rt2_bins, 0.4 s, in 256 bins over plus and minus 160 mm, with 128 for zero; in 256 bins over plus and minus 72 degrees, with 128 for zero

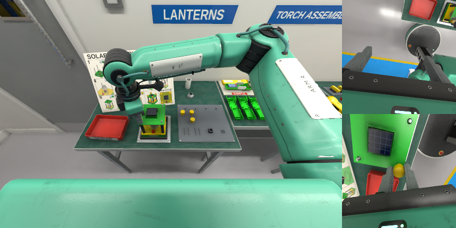R 390 128 153, 0 0 -100, -92 -38 0, 23. L 307 467 565, 0 0 -100, 0 -100 0, 110. Base. Head 0 52. Camera 129 3 514, 62 0 -79, 0 -100 0

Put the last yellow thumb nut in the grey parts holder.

0 128 128 128 127 128 219 255 128 128 128 128 128 128 0 128 128 128 128 128
